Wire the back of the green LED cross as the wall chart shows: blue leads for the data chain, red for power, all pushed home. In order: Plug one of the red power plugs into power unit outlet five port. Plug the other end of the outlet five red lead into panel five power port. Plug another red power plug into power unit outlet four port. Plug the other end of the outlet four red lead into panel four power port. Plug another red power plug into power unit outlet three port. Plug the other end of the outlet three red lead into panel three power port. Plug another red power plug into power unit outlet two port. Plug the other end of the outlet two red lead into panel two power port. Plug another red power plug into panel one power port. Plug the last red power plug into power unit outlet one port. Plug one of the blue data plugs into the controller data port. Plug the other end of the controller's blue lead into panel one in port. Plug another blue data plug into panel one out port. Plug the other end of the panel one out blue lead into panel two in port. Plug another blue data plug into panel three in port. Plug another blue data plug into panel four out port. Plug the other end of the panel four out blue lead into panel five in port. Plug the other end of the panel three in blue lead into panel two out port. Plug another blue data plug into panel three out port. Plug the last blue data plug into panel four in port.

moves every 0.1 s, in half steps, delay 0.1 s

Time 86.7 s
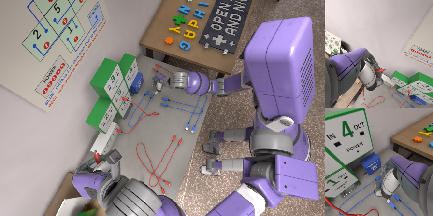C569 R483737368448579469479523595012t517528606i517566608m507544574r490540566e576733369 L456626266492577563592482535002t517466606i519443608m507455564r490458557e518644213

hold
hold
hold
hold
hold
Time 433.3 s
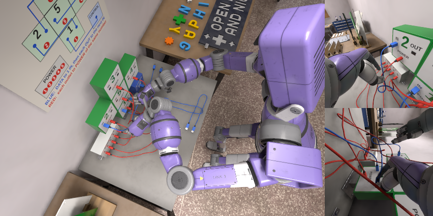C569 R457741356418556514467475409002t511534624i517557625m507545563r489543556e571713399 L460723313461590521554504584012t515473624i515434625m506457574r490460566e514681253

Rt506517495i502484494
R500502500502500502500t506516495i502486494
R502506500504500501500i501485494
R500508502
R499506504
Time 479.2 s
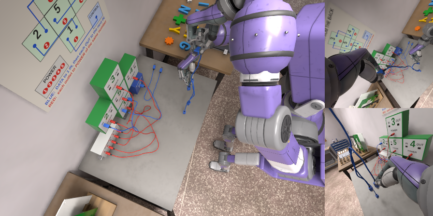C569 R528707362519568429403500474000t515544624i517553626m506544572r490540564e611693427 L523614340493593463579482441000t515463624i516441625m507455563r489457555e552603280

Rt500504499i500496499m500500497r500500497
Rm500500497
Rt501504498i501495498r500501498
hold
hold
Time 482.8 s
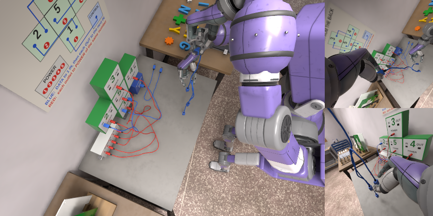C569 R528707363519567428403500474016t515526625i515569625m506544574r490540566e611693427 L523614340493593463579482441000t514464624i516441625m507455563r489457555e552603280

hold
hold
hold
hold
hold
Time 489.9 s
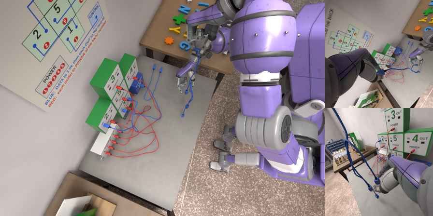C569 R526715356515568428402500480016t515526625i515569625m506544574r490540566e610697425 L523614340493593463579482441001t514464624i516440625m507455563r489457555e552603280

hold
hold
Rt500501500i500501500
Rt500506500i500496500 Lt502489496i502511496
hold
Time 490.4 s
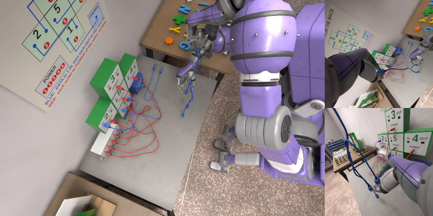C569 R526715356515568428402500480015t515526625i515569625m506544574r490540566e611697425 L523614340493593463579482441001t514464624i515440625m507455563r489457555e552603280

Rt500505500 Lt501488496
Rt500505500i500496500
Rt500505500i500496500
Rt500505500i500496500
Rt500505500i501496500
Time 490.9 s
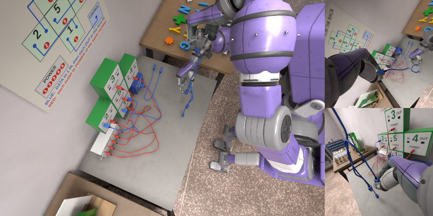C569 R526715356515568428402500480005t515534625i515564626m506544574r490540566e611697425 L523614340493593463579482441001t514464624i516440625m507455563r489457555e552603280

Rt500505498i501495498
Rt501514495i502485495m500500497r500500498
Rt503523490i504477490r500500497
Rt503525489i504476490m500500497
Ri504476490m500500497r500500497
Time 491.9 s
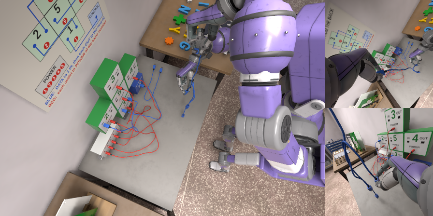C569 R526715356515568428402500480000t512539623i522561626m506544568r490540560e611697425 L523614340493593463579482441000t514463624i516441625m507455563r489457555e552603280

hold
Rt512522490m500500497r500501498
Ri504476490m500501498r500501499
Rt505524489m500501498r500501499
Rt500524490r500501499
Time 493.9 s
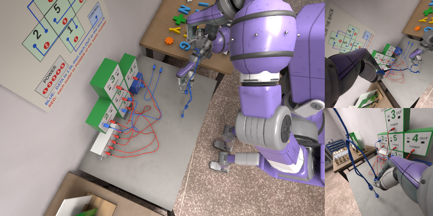C569 R526715356515568428402500480001t518537624i515561625m506545563r490543555e611697425 L523614340493593463579482441000t514462624i516440625m507455563r489457555e552603280

hold
hold
hold
hold
hold
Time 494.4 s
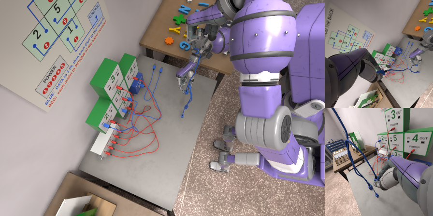C569 R526715356515568428402500480001t517537624i516561625m506545563r490543555e611697425 L523614340493593463579482441000t514462624i516440625m507455563r489457555e552603280

hold
hold
Rt500524490
hold
hold
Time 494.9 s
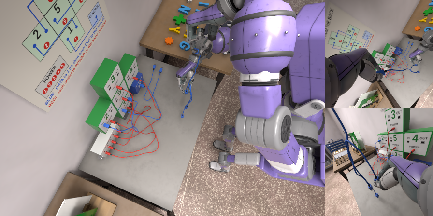C569 R526715356515568428402500480001t517537624i516561625m506545563r490543555e611697425 L523614340493593463579482441000t514462624i516440625m507455563r489457555e552603280

Lt503491497
hold
hold
hold
hold
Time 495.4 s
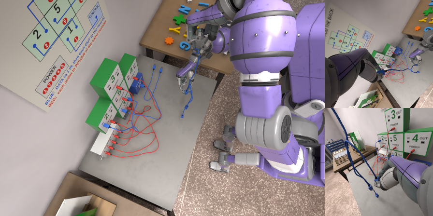C569 R526715356515568428402500480001t515537624i516561625m506545563r490543555e611697425 L523614340493593463579482441000t515462624i516440625m507455563r489457555e552603280

hold
hold
Lt500491497
hold
hold
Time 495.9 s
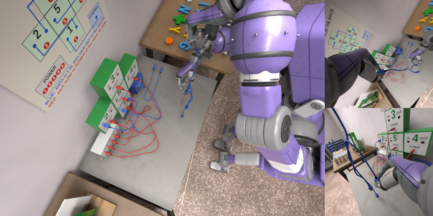C569 R526715356515568428402500480001t515537624i516561625m506545563r490543555e611697425 L523614340493593463579482441000t515462624i516440625m507455563r489457555e552603280

hold
R505494515511502502500 L498500488500500502500
R511488533521506504500 L493502475501500504500
R518482547529510504500 L488502462503498504500
R523480553532512506500 L487504454503496504500
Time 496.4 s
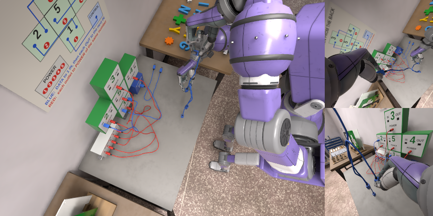C569 R527714360513573433402500482001t515537624i516561625m506545563r490543555e612694427 L522614338491593463579484441000t514462624i516440625m507455563r489457555e551603277

R524478558536512505500 L484506450501496506500
R522478557537512503500 L484506452501498506500
R522478559537512503500t503524490 L484504450501498506500e493504446
R522480559537512503500 L483504448501498506500e496504448
R524482556537512503500 L486504450501498506500e496506450
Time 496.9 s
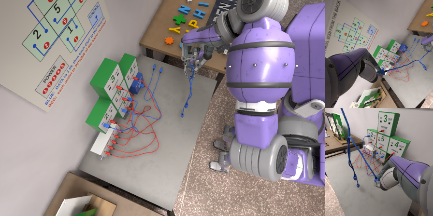C569 R533709376503591458400500493001t515537624i516561625m506545563r490543555e620683432 L518616325488593465581489442000t514462624i516440625m507455563r489457555e548605264

R522486557537512501500 L486506452501496504500
R522494557533510500500 L487506456501496504500
R522502557530510498500 L489508455501498504500
R522506557530510498500 L491508457501500504500
R520506557530510498500 L491508457501498504500
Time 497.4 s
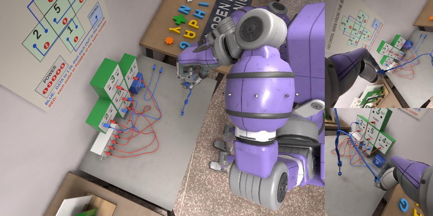C569 R538707392499599488400500503001t515537624i516561625m506545563r490543555e627675434 L514618313484592465583493444000t514462624i516440625m507455563r489457555e547607251

R520508559530512496500 L489508455499498504500
R520510557528512496500 L489508457499498504500
R520510557528510496500 L489508457501498504500
R519510555528510496500 L489508457501498506500e508514458
R519510555527510494500 L491508457
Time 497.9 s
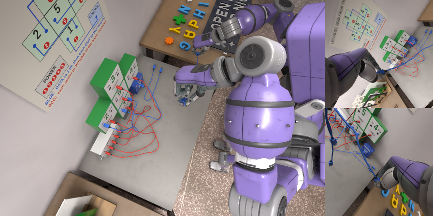C569 R543709408502599514401500513001t515537624i516561625m506545563r490543555e632671435 L511620301481592465584497446000t514462624i516440625m507455563r489457555e546612240

R519510551525510495500 L492508461501498504500
R514506540520508496500 L494506471
R509504527514504497500 L494504481500500502500
R505502515508502498500 L498502490
hold
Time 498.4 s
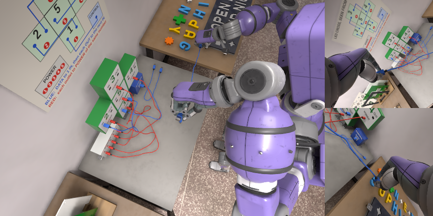C569 R548711420507594533402500520001t515537624i516561625m506545563r490543555e635669435 L509622293478591466584500446000t514462624i516440625m507455563r489457555e548615232

Rt504524490
hold
hold
hold
hold
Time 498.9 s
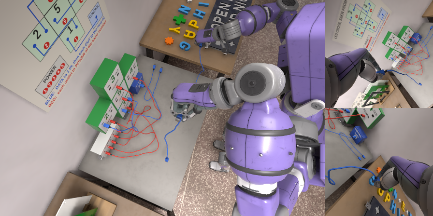C569 R548711421507594534402500521001t516537624i516561625m506545563r490543555e635669435 L509622292478591466584500446000t514462624i516440625m507455563r489457555e548615232

hold
hold
hold
hold
hold
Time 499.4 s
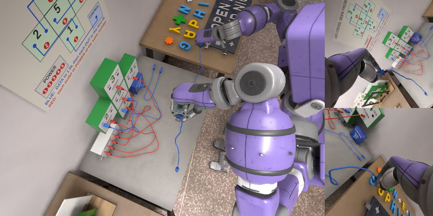C569 R548711421507594534402500521001t516537624i516561625m506545563r490543555e635669435 L509622292478591466584500446000t514462624i516440625m507455563r489457555e548615232

hold
hold
hold
hold
hold
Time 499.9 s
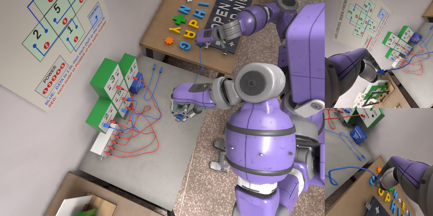C569 R548711421507594534402500521001t516537624i516561625m506545563r490543555e635669435 L509622292478591466584500446000t514462624i516440625m507455563r489457555e548615232

hold
hold
hold
hold
hold
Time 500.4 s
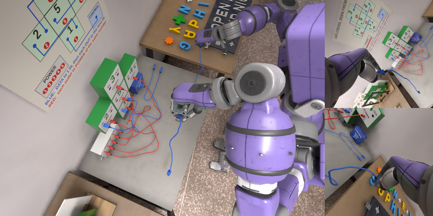C569 R548711421507594534402500521001t516537624i516561625m506545563r490543555e635669435 L509622292478591466584500446000t514462624i516440625m507455563r489457555e548615232

hold
Lt503491497i502511496
hold
hold
hold
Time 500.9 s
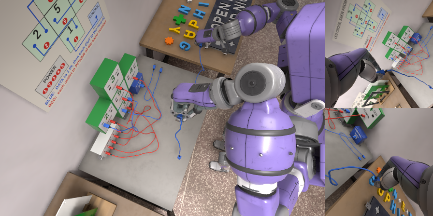C569 R548711421507594534402500521001t516537624i516561625m506545563r490543555e635669435 L509622292478591466584500446000t515463624i516441625m507455563r489457555e548615232

hold
hold
hold
hold
hold
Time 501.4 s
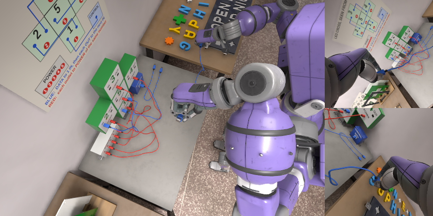C569 R548711421507594534402500521001t516537624i516561625m506545563r490543555e635669435 L509622292478591466584500446000t515464624i516441625m507455563r489457555e548615232

hold
hold
hold
hold
hold
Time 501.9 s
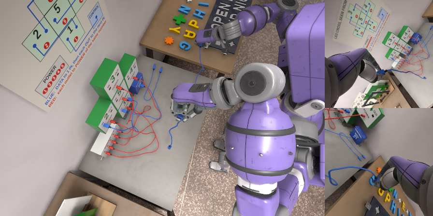C569 R548711421507594534402500521001t516537624i516561625m506545563r490543555e635669435 L509622292478591466584500446001t515464624i516441625m507455563r489457555e548615232

hold
hold
hold
hold
hold
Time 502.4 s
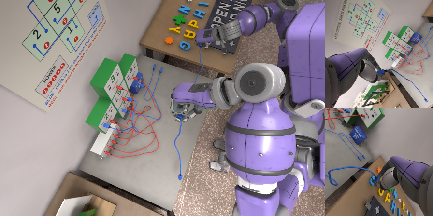C569 R548711421507594534402500521001t516537624i516561625m506545563r490543555e635669435 L509622292478591466584500446002t515465624i516440625m507455563r489457555e548615232

hold
Lt501487496i501510497
hold
hold
hold
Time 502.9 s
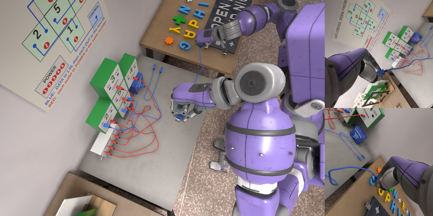C569 R548711421507594534402500521001t516537624i516561625m506545563r490543555e635669435 L509622292478591466584500446002t514465624i516439625m507455563r489457555e548615232

hold
hold
hold
Lt502491497i502511497
hold
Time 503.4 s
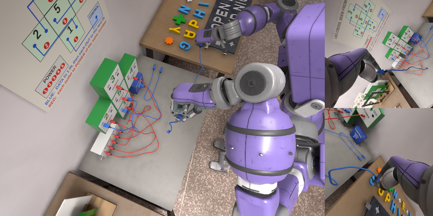C569 R548711421507594534402500521001t516537624i516561625m506545563r490543555e635669435 L509622292478591466584500446000t514462624i516440625m507455563r489457555e548615232

hold
hold
hold
hold
hold
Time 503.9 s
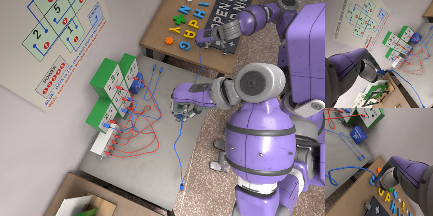C569 R548711421507594534402500521001t516537624i516561625m506545563r490543555e635669435 L509622292478591466584500446000t515463624i516441625m507455563r489457555e548615232

hold
hold
hold
hold
hold
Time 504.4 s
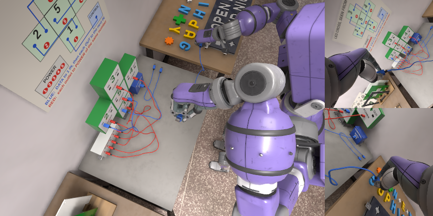C569 R548711421507594534402500521001t516537624i516561625m506545563r490543555e635669435 L509622292478591466584500446000t515463624i516441625m507455563r489457555e548615232

hold
hold
hold
hold
hold
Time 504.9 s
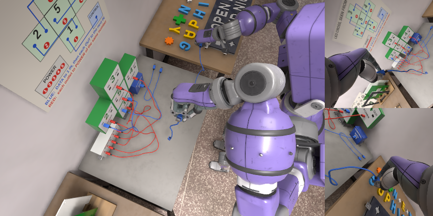C569 R548711421507594534402500521001t516537624i516561625m506545563r490543555e635669435 L509622292478591466584500446000t515463624i516441625m507455563r489457555e548615232

hold
hold
hold
hold
hold
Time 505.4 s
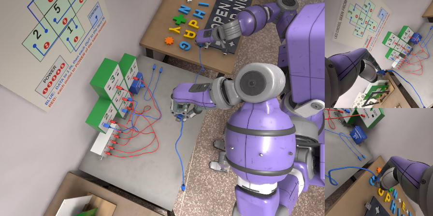C569 R548711421507594534402500521001t516537624i516561625m506545563r490543555e635669435 L509622292478591466584500446000t515463624i516441625m507455563r489457555e548615232

hold
hold
hold
hold
hold
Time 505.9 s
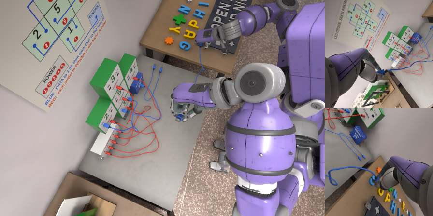C569 R548711421507594534402500521001t516537624i516561625m506545563r490543555e635669435 L509622292478591466584500446000t515463624i516441625m507455563r489457555e548615232

hold
hold
hold
hold
hold
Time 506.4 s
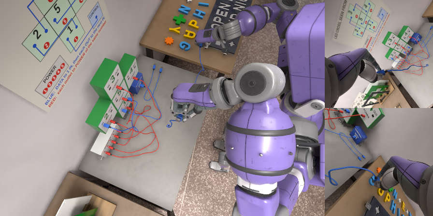C569 R548711421507594534402500521001t516537624i516561625m506545563r490543555e635669435 L509622292478591466584500446000t515463624i516441625m507455563r489457555e548615232

hold
Lt503489497
hold
hold
hold
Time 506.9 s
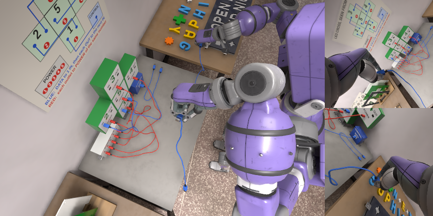C569 R548711421507594534402500521001t516537624i516561625m506545563r490543555e635669435 L509622292478591466584500446002t515465624i516440626m507455563r489457555e548615232

hold
hold
hold
hold
hold
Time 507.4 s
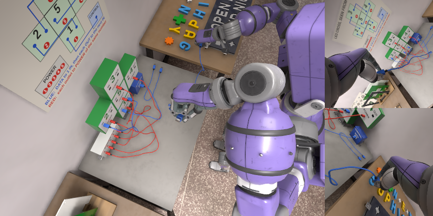C569 R548711421507594534402500521001t516537624i516561625m506545563r490543555e635669435 L509622292478591466584500446002t515465625i516440626m507455563r489457555e548615232

hold
hold
hold
hold
hold
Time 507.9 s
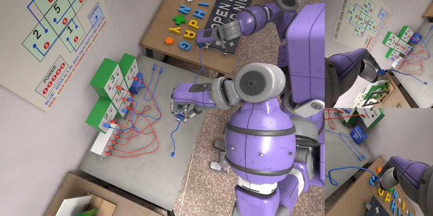C569 R548711421507594534402500521001t516537624i516561625m506545563r490543555e635669435 L509622292478591466584500446002t515465625i516440626m507455563r489457555e548615232

hold
hold
hold
hold
hold
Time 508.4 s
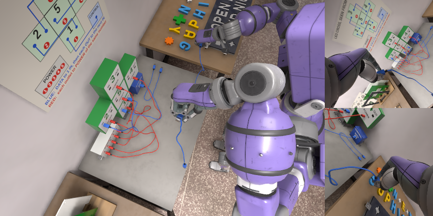C569 R548711421507594534402500521001t516537624i516561625m506545563r490543555e635669435 L509622292478591466584500446002t515465625i516440626m507455563r489457555e548615232

hold
hold
hold
hold
L497516486504498499500
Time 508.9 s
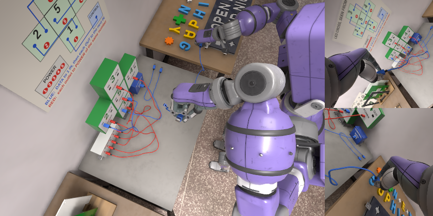C569 R548711421507594534402500521001t516537624i516561625m506545563r490543555e635669435 L509622292478591466584500446002t515465625i516440626m507455563r489457555e548615232

L494534473505498497500
L492550459509500494500
L492560453511500492500
L492566449513500491500t501487496e514554436
L492564453513500491500e520552439
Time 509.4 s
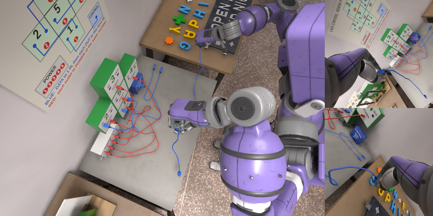C569 R548711421507594534402500521001t516537624i516561625m506545563r490543555e635669435 L508631285482594471585500447002t515465625i516440626m507455563r489457555e548624222

L494556462511500494500
L495546476507500494500
L498536490505500495500
L500530500505500495500
L501526504505500497500
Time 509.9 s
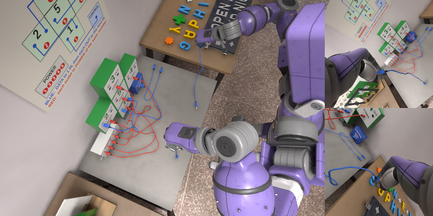C569 R548711421507594534402500521001t516537624i516561625m506545563r490543555e635669435 L507645277487597479585500447002t514465625i516440626m507455563r489457555e552635211

L501526504
L501528504504500497500
L503526504505500497500
L503528505505500497500
L504530507504500497500
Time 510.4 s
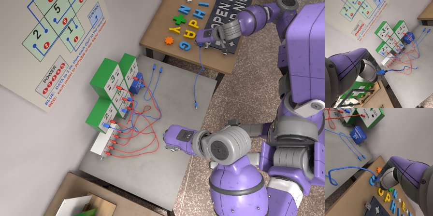C569 R548711421507594534402500521001t516537624i516561625m506545563r490543555e635669435 L507652278490598483585500447002t514465625i516440626m507455563r489457555e552639209

L505534515505498497500
L509540525507498496500
L513544532507498496500
L513546536507498496500
L516548538507498494500e491502508
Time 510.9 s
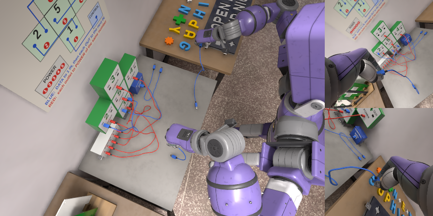C569 R548711421507594534402500521001t516537624i516561625m506545563r490543555e635669435 L509662283493599488586500448002t514465624i516440626m507455563r489457555e551642208

L516548538507498494500
L516548538507498496500
L516550540507498496500
L517554544509498496500
L518558547509498496500
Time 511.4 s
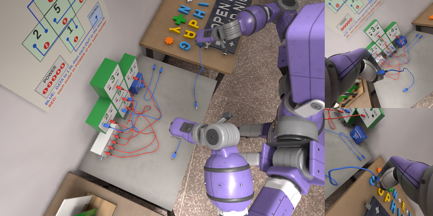C569 R548711421507594534402500521001t516537624i516561625m506545563r490543555e635670435 L514675294497600494587500450002t514465624i516440626m507455563r489457555e548644211

L520562549509496494500
L520562551507496494500
L520562551507496496500e469510537
L520560551509496496500e470510535
L520560551509498496500
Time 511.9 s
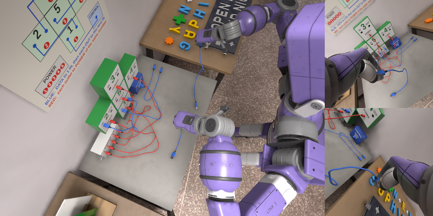C569 R548711421507594534402500521001t516537624i516561625m506545563r490543555e635670435 L519691307501600501588500453002t514465624i516440626m507455563r489457555e541647218

L517556545507498496500t503485495i501513495
L515544534505498497500t503487496i501511496
L511528522504498499500
L504512511
L501504504502500500500
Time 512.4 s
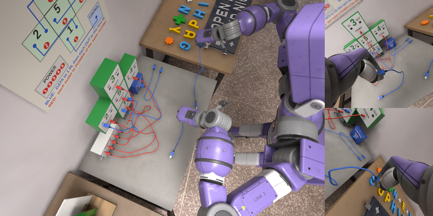C569 R548711421507594534402500521001t516537624i516561625m506545563r490543555e635670435 L523703317504600507589500455002t515465624i516440625m507455563r489457555e534652227

hold
hold
hold
hold
L500504502
